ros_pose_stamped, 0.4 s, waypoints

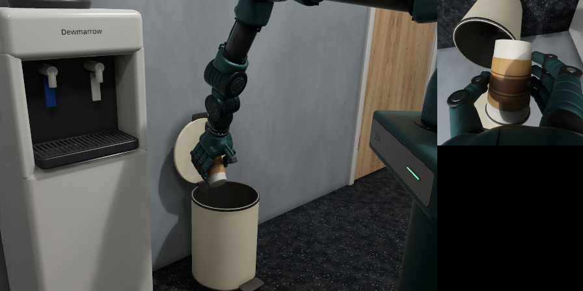R 495 -520 512, 12 -41 -91, 84 53 -12, 63, tips 0 -41 145, 35 39 147, 12 40 147, -12 40 147, -35 39 147. Camera 396 710 990, 6 -95 -31, -100 -7 2
pose: {position: {x: 0.4947, y: -0.5200, z: 0.5121}, orientation: {x: 0.460, y: 0.861, z: -0.153, w: 0.153}}
gripper: {position: 0.0630}
thumb: {thumb_x: 0.0000, thumb_y: -0.0409, thumb_z: 0.1447}
index: {index_x: 0.0345, index_y: 0.0386, index_z: 0.1468}
middle: {middle_x: 0.0115, middle_y: 0.0403, middle_z: 0.1467}
ring: {ring_x: -0.0115, ring_y: 0.0403, ring_z: 0.1466}
little: {little_x: -0.0345, little_y: 0.0388, little_z: 0.1467}

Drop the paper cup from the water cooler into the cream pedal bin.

pose: {position: {x: 0.4702, y: -0.6311, z: 0.4464}, orientation: {x: 0.493, y: 0.836, z: -0.146, w: 0.193}}
gripper: {position: 0.0482}
thumb: {thumb_x: 0.0000, thumb_y: -0.0351, thumb_z: 0.1451}
index: {index_x: 0.0345, index_y: 0.0353, index_z: 0.1465}
middle: {middle_x: 0.0115, middle_y: 0.0376, middle_z: 0.1465}
ring: {ring_x: -0.0115, ring_y: 0.0387, ring_z: 0.1465}
little: {little_x: -0.0345, little_y: 0.0366, little_z: 0.1465}
